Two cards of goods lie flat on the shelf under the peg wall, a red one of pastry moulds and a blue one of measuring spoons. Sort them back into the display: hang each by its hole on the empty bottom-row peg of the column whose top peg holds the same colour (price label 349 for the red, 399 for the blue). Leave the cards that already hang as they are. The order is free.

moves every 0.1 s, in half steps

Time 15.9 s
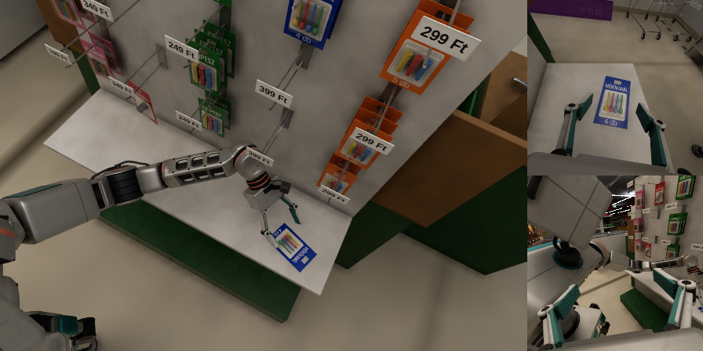C561 R471658232444518581581489558144e499716133 L548747345552569450431500427094e434723362

L514538480
L519548476500502500500
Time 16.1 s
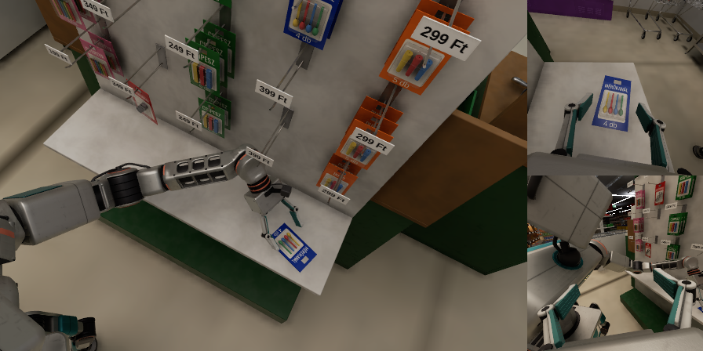C561 R471658232444518581581489558144e499716133 L550751344552569450431500427094e434723361

L516540482
L510520490
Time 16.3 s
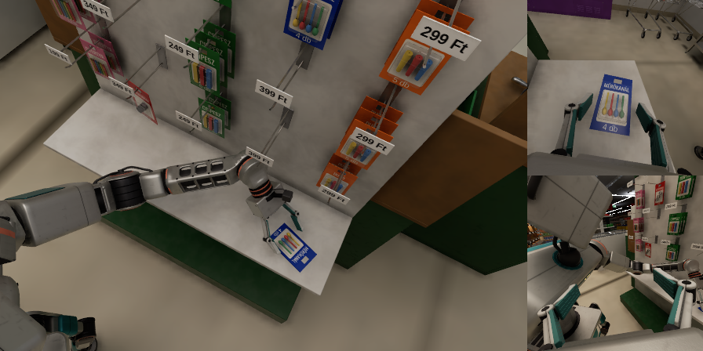C561 R471658232444518581581489558144e499716133 L551754342552569450431500428094e435724359

L506508494
L501504499
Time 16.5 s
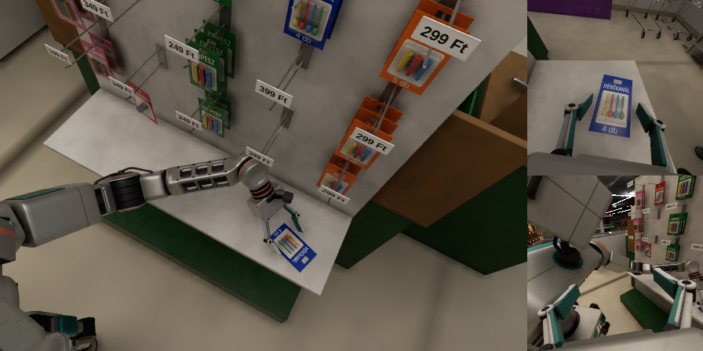C561 R471658232444518581581489558144e499716133 L551755342552569450431500428094e436724358

L500502500500500500464
hold
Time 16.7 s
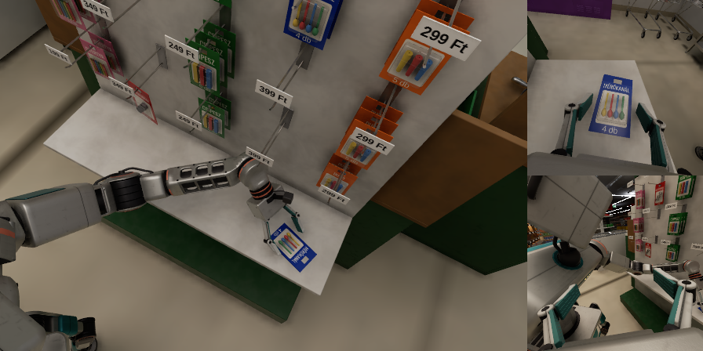C561 R471658232444518581581489558144e499716133 L551755342552569450431500428088e436724358

hold
hold
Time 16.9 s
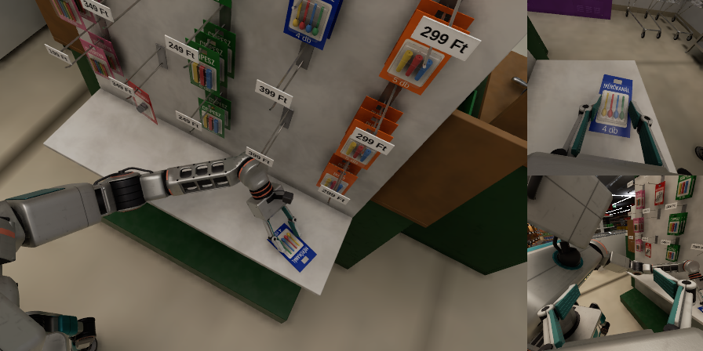C561 R471658232444518581581489558144e499716133 L551755342552569450431500428059e436724358

hold
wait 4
Le494486517
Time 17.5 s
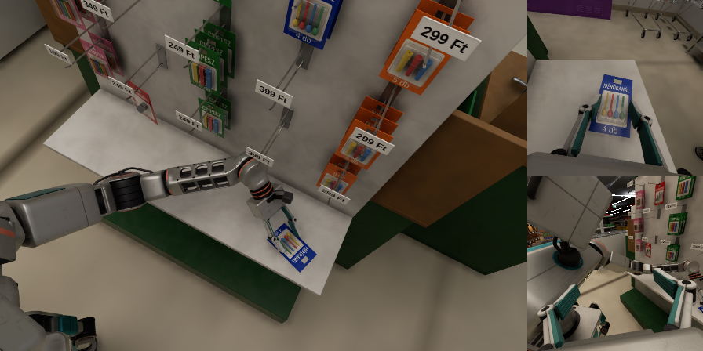C561 R471658232444518581581489558144e499716133 L551755342552569450431500428059e436724358

Le491474531
Le488464539
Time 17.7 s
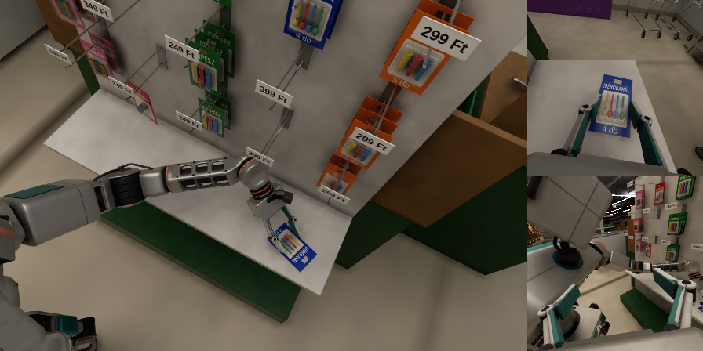C561 R471658232444518581581489558144e499716133 L551755342552569450431500428059e435723360

L500500500e488460539
Le491458537
